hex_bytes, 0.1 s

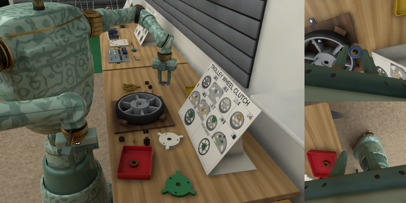R -218 550 547, 0 100 0, -97 0 -26, 42. L 54 552 1117, 0 100 0, 95 0 -31, 34. Base. Camera 679, -1 51 86, 100 1 0

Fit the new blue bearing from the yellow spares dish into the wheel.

8008008008008008009ED7B58487FF8067FF829C8D80280382E
